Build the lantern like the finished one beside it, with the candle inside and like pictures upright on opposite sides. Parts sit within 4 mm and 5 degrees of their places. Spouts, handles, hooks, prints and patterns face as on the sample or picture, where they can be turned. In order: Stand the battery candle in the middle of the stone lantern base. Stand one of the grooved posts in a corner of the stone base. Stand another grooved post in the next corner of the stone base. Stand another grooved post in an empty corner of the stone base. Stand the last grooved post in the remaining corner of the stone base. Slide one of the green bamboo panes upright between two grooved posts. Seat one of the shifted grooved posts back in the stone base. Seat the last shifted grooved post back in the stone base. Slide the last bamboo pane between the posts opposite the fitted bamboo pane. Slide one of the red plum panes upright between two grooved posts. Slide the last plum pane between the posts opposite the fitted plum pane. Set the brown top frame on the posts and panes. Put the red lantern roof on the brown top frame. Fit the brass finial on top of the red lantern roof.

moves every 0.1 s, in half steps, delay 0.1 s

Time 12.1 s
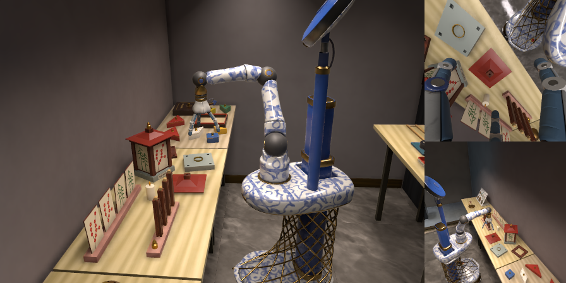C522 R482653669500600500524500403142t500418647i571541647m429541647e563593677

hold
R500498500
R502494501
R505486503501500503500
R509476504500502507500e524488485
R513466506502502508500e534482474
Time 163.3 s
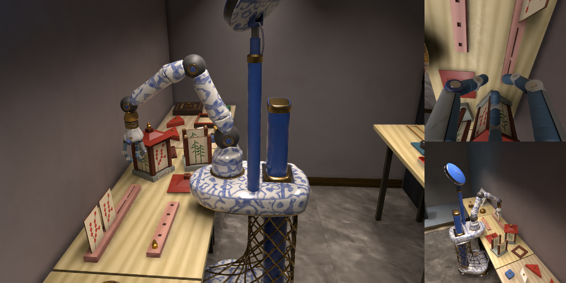C522 R405666612500600500412500548030t500477647i520511647m480511647e477565608

R448508408500478500500
R448508408500478500500
R449510406499478502500
R449512406499476502500
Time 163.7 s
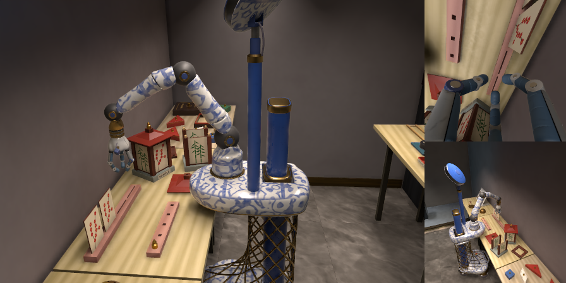C522 R394667592501600501406500533030t500477647i520511647m480511647e467571602

R451516410499478502500
R456522421499480502500
R464528435499484502500
R477532458499490502500
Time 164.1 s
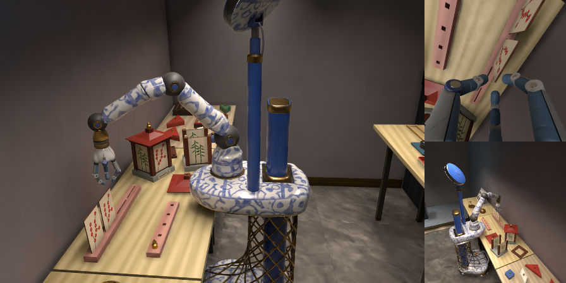C522 R383671572500600501401500517030t500477647i520511647m480511647e456580594

R489532483
R498522496
R500512500
hold
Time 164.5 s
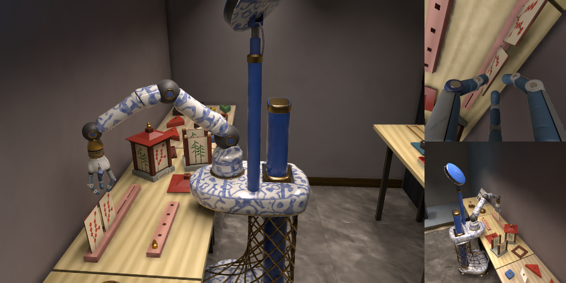C522 R380677567500600501401500512030t500477647i520511647m480511647e452585591

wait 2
R500500500
hold
R500500500500498500500
hold
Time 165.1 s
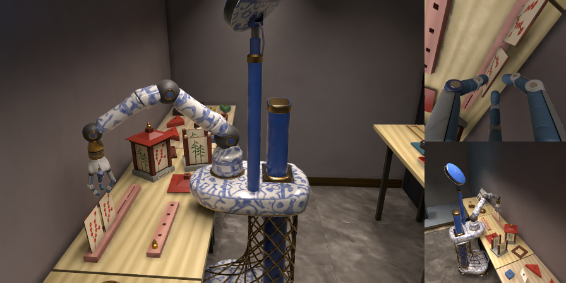C522 R380678566500600501401500512030t500477647i520511647m480511647e452585591

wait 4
R502500501
hold
hold
hold
R501518503500502500500
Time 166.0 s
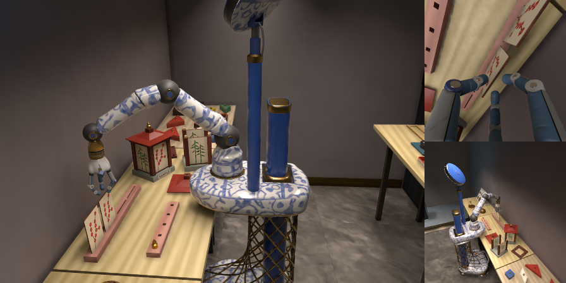C522 R380678567500600501401500512030t500477647i520511647m480511647e452585591

R502538504
R501542503
R501534503
R502520501
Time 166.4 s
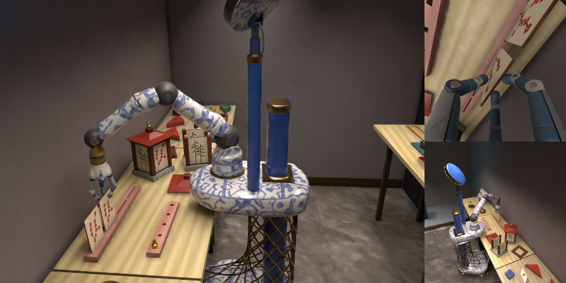C522 R380685567500600501401500512030t500477647i520511647m480511647e450587590

R500506500
hold
Rt500503500i497499500m503499500
Rt500505500i495498500m505498500
Rt500505500
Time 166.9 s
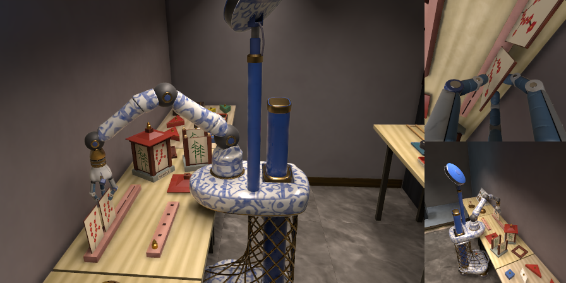C522 R380687567500600501401500512029t500478647i520511647m480511647e449588590

Rt500505500i495497500m504497500
Rt500505500i495497500m504497500
Rt500505500m504497500
Rt500505500i495497500m505497500
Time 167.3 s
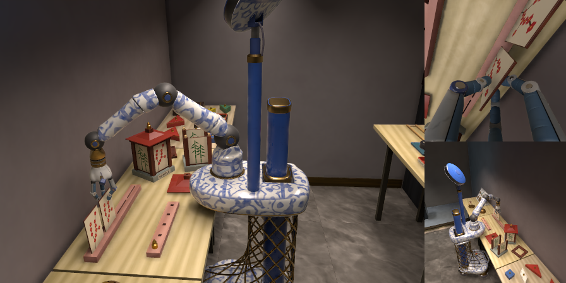C522 R380687567500600501401500512017t500484647i514508647m485508647e449588590

Rt500505500i495497500m505497500
Rt500505500i495497500m505497500
Rt500500499i495496499m501499499
Rt500502499m502498499
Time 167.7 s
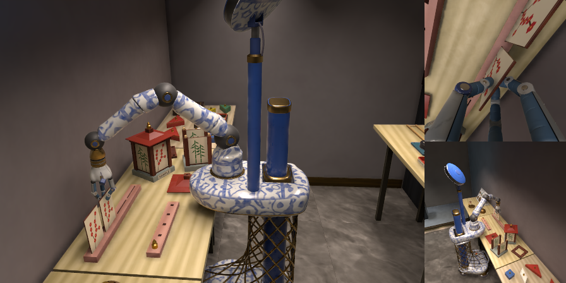C522 R380687567500600501401500512007t500489648i509506648m490506648e449588590

Rt500514493i485490490m516490490
Rt500526485i474484478m528483478
Rt500532477i467479466m534479467
Rm531479468
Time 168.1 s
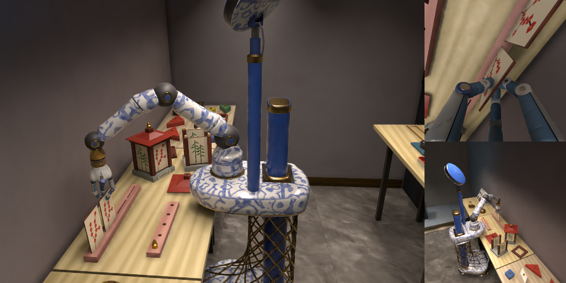C522 R380687567500600501401500512001t500490647i506505646m494505646e449588590

Rm531479469
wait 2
R500478500
R502458501
R509444508
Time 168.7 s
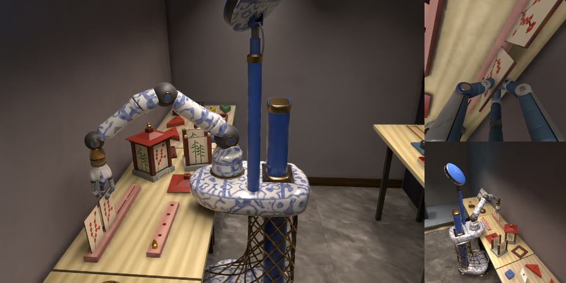C522 R380685567500600501401500512000t500491646i505505646m495505645e450587590

R517440521
R537444546498498499500i469478467m530478469
R556454568498496499500
R565462579501496498500
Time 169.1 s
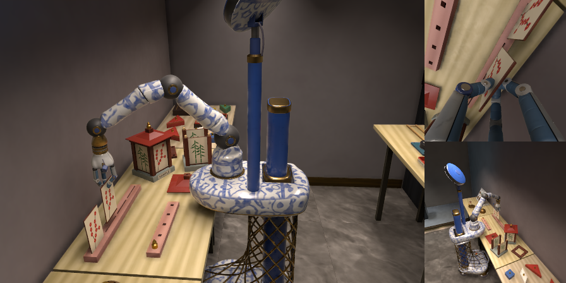C522 R384673572499600500401499512000t500491646i505505646m495505645e457579594

R569468581501496498500
R569470581501494498500
R570470582i469477467m529478470
R570472582501496498500
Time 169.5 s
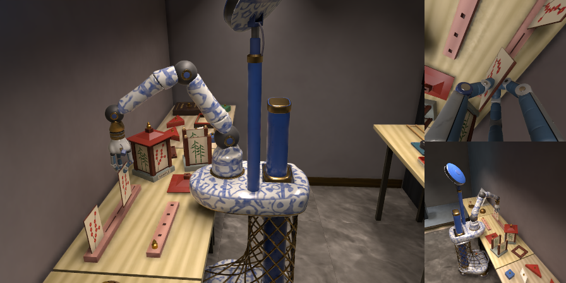C522 R399666589499600500400499508000t500491646i505505646m495505645e472568603

R567472583501496498500
R566472585501494498500
R569472584
R569472584501496496500
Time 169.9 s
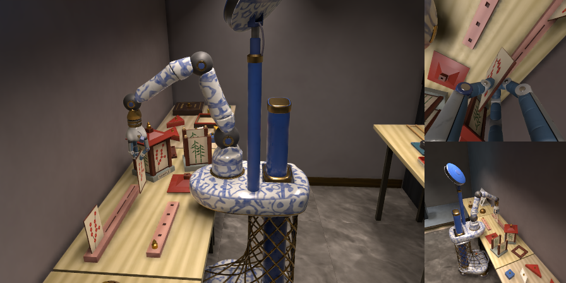C522 R414660607499600500400499505000t500491646i505505646m495505645e488561609

R567472583501494496500
R567474583501494498500t500530478i470477468m528477471
R569472584501496498500
R567472583501496498500
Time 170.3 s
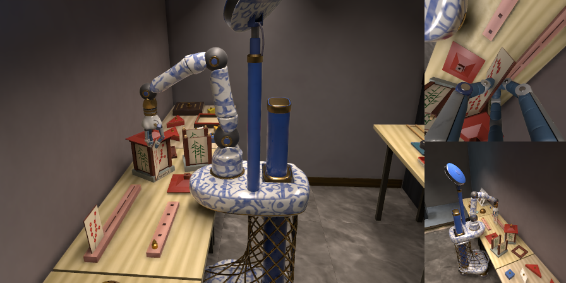C522 R429654625500600499400500501000t500491646i505505646m495505645e503559612

R565472583501496498500
R565472583502494497500
R565472586502494497500
R561472588501496498500
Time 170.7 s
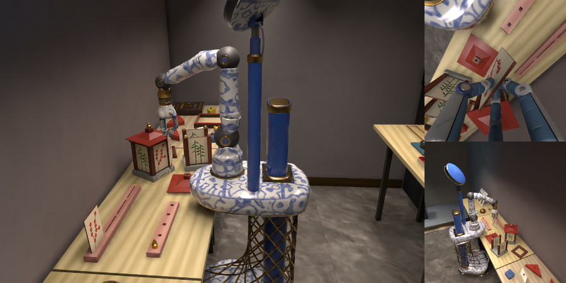C522 R443648642500600499400500498000t500491646i505504646m495504645e514558613

R559472592501496498500
R558472593501496498500
R556472592501496498500
R554472593502494497500
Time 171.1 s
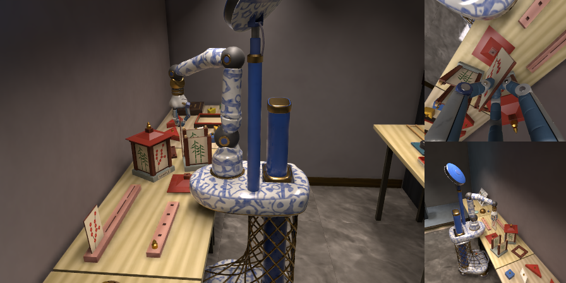C522 R457642661500600499400500495000t500491646i505504646m495504645e518559613

R551472596t500531477i471476468m527477472
R549472597501496498500
R548472599503496499500
R546472600503496499500
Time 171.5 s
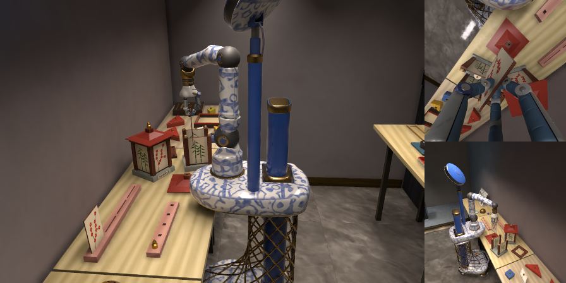C522 R468636681501600498400501491000t500491646i505504646m495504645e512558616

R545474602501494498500
R545478602
R543482598503496499500
R542488592503496499500
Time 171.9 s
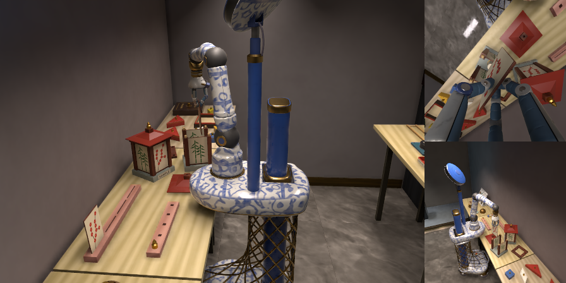C522 R479630702501600498401501488000t500491646i505504646m495504645e498560625

R537500582501496498500i471476469m526476473e450528565
R522516553e469522544
R511528524e488512518
R504522508503500499500e495504504
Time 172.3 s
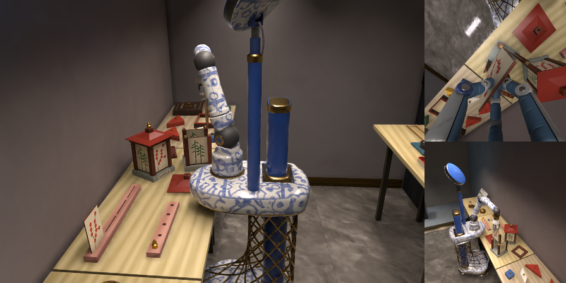C522 R486630719502600498401501485000t500491646i505504646m495504645e488566638

R501510503
R499504502
hold
hold
